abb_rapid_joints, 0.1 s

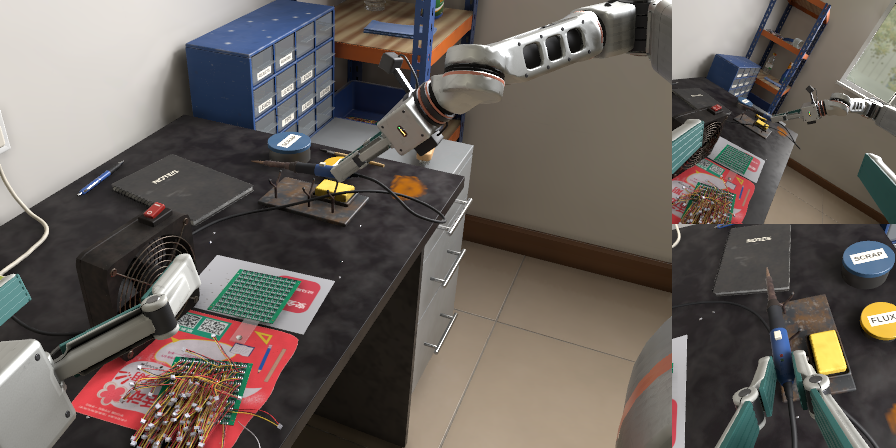R joints 88 68 -86 128 -164 79 48, 632 -337 105, 71 0 -70, 1 -100 0, 19. L joints 41 59 -13 105 -62 74 -64, 564 256 307, 20 -98 -7, -94 -21 28, 144. Torso joints 191. Camera 220 562 629, 36 -76 -54, -90 -43 1
T_ROB_R: MoveAbsJ [88.3,68.0,-86.3,128.5,-164.3,78.5,48.4], vmax, fine, tool0;
T_ROB_R: g_MoveTo 18.8;
T_ROB_L: MoveAbsJ [40.7,59.1,-12.6,104.9,-62.2,73.7,-64.1], vmax, fine, tool0;
T_ROB_L: g_MoveTo 144.0;
Set_torso [191.2];

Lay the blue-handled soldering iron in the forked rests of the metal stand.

T_ROB_R: MoveAbsJ [95.0,68.5,-95.8,127.7,-164.1,74.3,52.9], vmax, fine, tool0;
T_ROB_R: g_MoveTo 0.4;
T_ROB_L: MoveAbsJ [40.6,59.2,-12.5,105.0,-62.1,73.7,-64.1], vmax, fine, tool0;
